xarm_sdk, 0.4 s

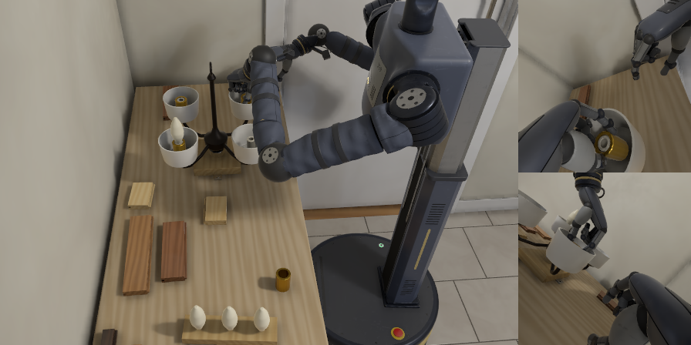R 392 -324 963, 47 24 -85, 76 38 53, 32, tips 15 14 124, 15 79 126, 6 44 74, -10 40 66, -21 39 60. L 454 -170 995, 0 0 -100, -57 82 0, 6, tips -3 -32 124, 31 -61 125, 6 -45 69, -10 -42 61, -22 -41 56. Base. Camera 390 1093 1894, 2 -72 -69, -100 -3 0
right.set_servo_cartesian([392.5, -324.3, 962.7, 148.0, -0.1, 116.5])
right.set_gripper_position(284)
right.move_thumb(15.2, 14.4, 124.1)
right.move_index(15.3, 79.4, 125.5)
right.move_middle(6.3, 43.6, 74.4)
right.move_ring(-9.9, 40.4, 66.0)
right.move_little(-21.5, 39.3, 59.7)
left.set_servo_cartesian([454.3, -169.6, 995.5, -179.8, 0.0, -145.5])
left.set_gripper_position(56)
left.move_thumb(-3.2, -31.9, 123.8)
left.move_index(30.8, -61.2, 125.3)
left.move_middle(6.5, -45.2, 69.2)
left.move_ring(-9.6, -42.5, 61.3)
left.move_little(-21.6, -40.9, 55.9)
base.move(0.0, 0.0, 0.0)

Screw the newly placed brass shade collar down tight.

right.set_servo_cartesian([392.9, -324.5, 962.4, 148.0, -0.1, 116.5])
right.move_thumb(15.4, 14.3, 124.1)
right.move_middle(6.1, 43.5, 74.6)
right.move_ring(-10.0, 40.2, 65.5)
right.move_little(-21.1, 39.6, 59.6)
left.set_servo_cartesian([454.8, -169.7, 994.1, -179.8, 0.0, -145.6])
left.set_gripper_position(170)
left.move_thumb(4.3, -21.8, 123.9)
left.move_index(23.5, -70.8, 125.3)
left.move_middle(6.4, -45.3, 68.5)
left.move_ring(-9.7, -42.4, 60.5)
left.move_little(-21.4, -40.9, 56.0)
base.move(0.3, 0.0, 0.0)
